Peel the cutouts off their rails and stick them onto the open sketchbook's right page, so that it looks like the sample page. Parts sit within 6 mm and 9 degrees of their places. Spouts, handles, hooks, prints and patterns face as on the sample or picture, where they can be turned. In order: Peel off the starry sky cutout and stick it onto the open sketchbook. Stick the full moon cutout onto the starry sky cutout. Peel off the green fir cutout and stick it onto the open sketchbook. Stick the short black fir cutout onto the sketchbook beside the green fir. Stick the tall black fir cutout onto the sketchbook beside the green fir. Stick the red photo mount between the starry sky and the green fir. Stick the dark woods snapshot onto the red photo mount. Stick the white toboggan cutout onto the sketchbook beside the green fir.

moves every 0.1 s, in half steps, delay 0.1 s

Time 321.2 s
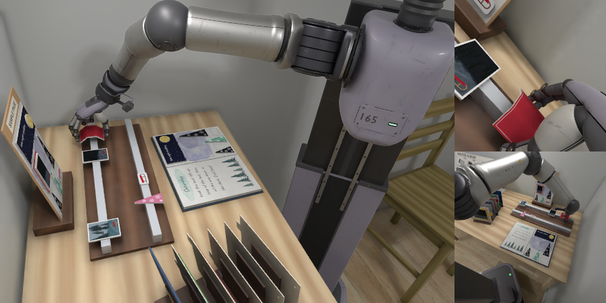C538 R421647448500600500406500466058t513505605i520576606m505575605r492536549e479556415

R502476499m500502500r500500499
R502470499
R502468499
R502474501
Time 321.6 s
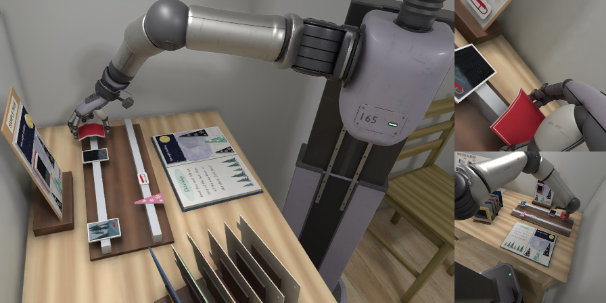C538 R421644448500600500406500466064t513502604i520579606m505578605r492536547e479555414

hold
Ri500499500
Rt500502501
hold
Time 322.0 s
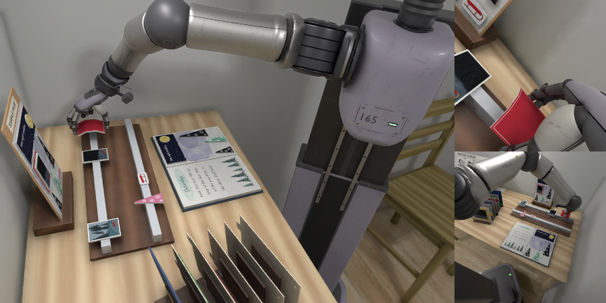C538 R421641448500600500406500466064t513502604i520579606m505578605r492536547e479553412

Rm500499500
Rt500503500
R505498497t500502500m500498500r500498508
R521490497t500503500i500499500m500497500r500498506
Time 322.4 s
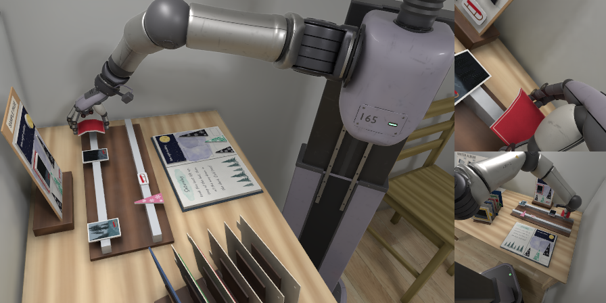C538 R421641448500600500406500466064t513502605i520579606m505578605r492536547e479553412

R544484497i500498500r500499503
R582482497500498500500t500503500r500500498
R615486498e509466467
R640492496500496500500t500501500
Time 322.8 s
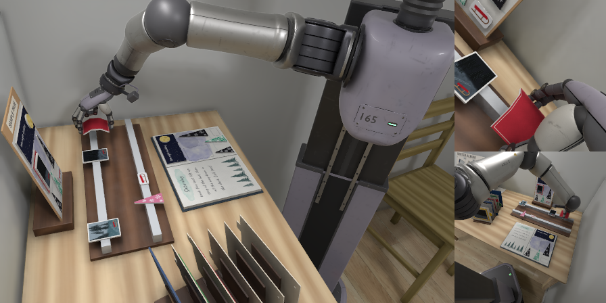C538 R426640448500600500406500466061t513503605i520578606m505576605r492534552e480551409

R650496497
R654498496501496498500t499500500r500500501
R654498496501496498500m500499500r500500502
R656498497
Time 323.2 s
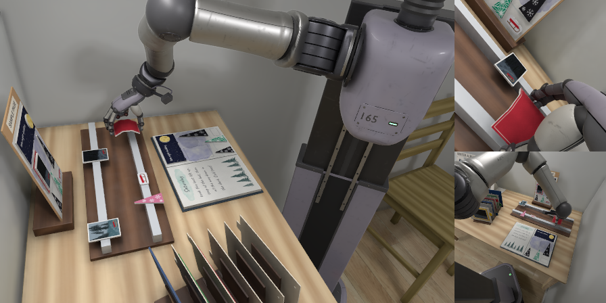C538 R448639448500600500407500464062t513503605i520578606m505576605r492534551e481547405

R656498497500496500500i500501500r500500502
R656498497500496500500t501500500
R654500496
R644512497
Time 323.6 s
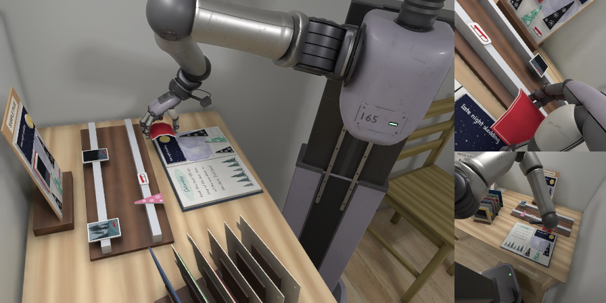C538 R472639447500600500407500462063t512502605i520578606m505576605r492534553e481547405

R627526497500496500500t500501500r500500501
R592538498t499501500
R557540497
R526530497
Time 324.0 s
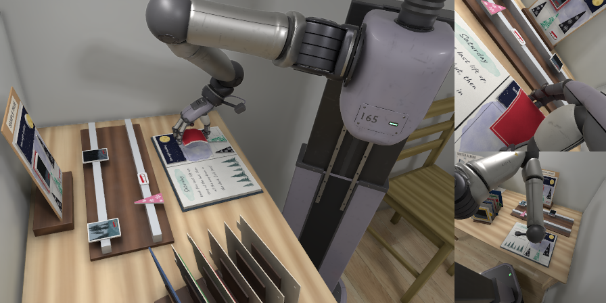C538 R492642447500600500408500461064t513501605i520579606m505576605r492534554e479552414

R511518499
hold
R502502499
hold
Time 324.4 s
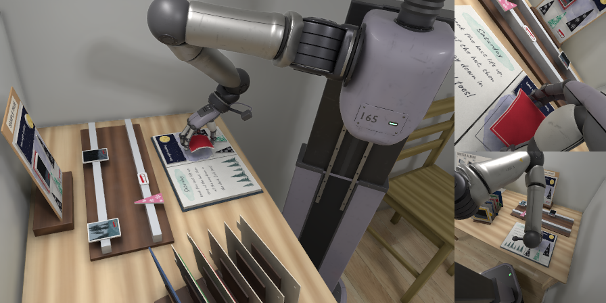C538 R495646447500600500408500460064t513501605i520579606m505576605r492534554e479554419

hold
R501502498
R499506498
R498514499
R498518499
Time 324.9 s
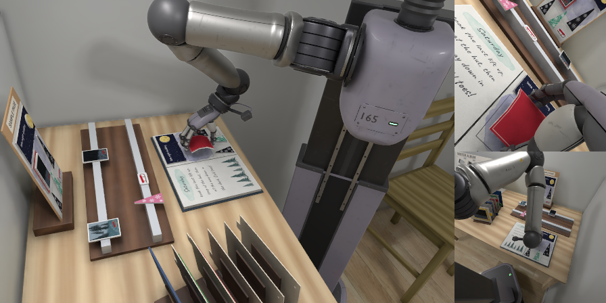C538 R495647447500600500408500460064t513501605i520579606m505576605r492534554e479554419

R500518500501500498500t500501500
R500512500
R501508498
hold
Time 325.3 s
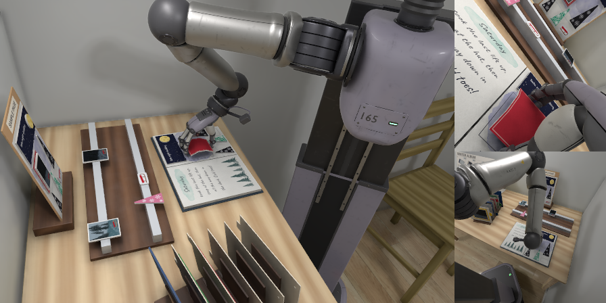C538 R495650447500600500408500460064t513500604i520579606m505576605r492534554e479555421

hold
hold
hold
Rt500501500m500499500
Rt500501500m500499500
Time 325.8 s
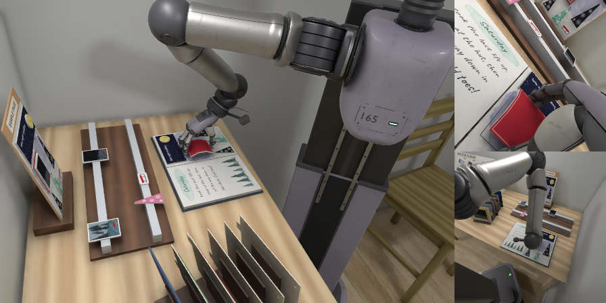C538 R495650447501600500408501460065t513500604i520579606m505576605r492534554e479555421

Rt500498500i500502500m500502500
Rt500497500i500503500m500503500
Rt500496500i500505500m500504500
Rt500495500i500505500m500507500
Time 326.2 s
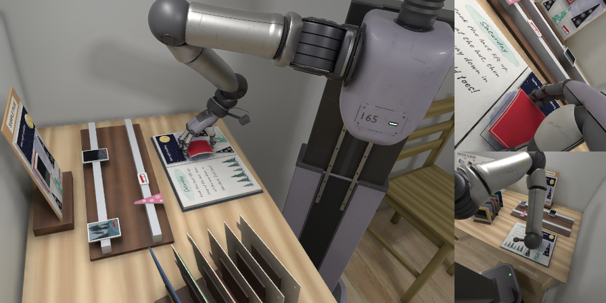C538 R495650447501600500408501460069t513498604i520580606m505579605r492534554e479555421

Rt500496500i500503500m500507500
Rr500500501
hold
Rm500506499
